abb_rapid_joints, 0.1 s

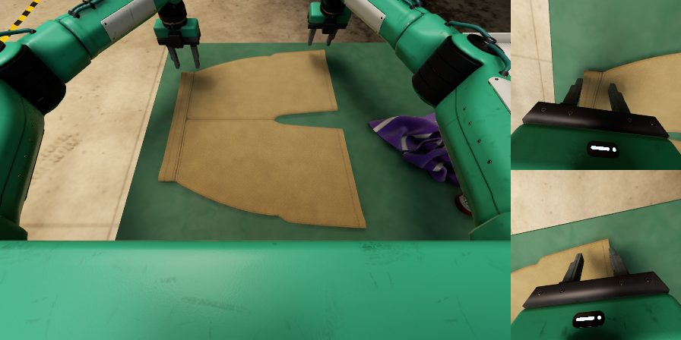R joints 82 16 -76 40 68 -75 25, 873 -210 837, 30 0 -95, -1 -100 0, 50. L joints 81 24 -79 58 79 -92 -147, 766 209 832, -1 -1 -100, 1 -100 1, 50. Torso joints 531. Base. Head 0 60. Camera 124 0 1304, 49 0 -87, 0 -100 0
T_ROB_R: MoveAbsJ [81.5,15.5,-76.0,40.0,68.5,-74.8,24.9], vmax, fine, tool0;
T_ROB_R: g_MoveTo 49.6;
T_ROB_L: MoveAbsJ [80.9,23.8,-78.5,57.5,79.2,-91.8,-146.5], vmax, fine, tool0;
T_ROB_L: g_MoveTo 50.4;
Set_torso [530.6];
Set_base [0.0,0.0,0.0];
Set_head [0.0,60.2];

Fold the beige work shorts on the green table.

T_ROB_R: MoveAbsJ [80.5,13.9,-75.9,37.2,68.0,-73.1,23.9], vmax, fine, tool0;
T_ROB_L: MoveAbsJ [79.7,22.9,-78.7,56.2,78.4,-90.4,-146.9], vmax, fine, tool0;
Set_base [0.0,0.1,0.0];
